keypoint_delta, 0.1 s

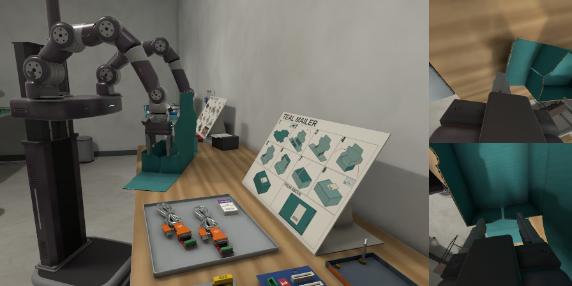R -212 265 970, -1 100 -1, 99 1 -13, 69. L -154 271 1356, -3 97 -24, -13 -24 -96, 0. Base. Camera 355, 1 22 97, 100 -3 0

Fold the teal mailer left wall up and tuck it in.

R500509500507501501498500501 L501504499499499498499499498 B500500500
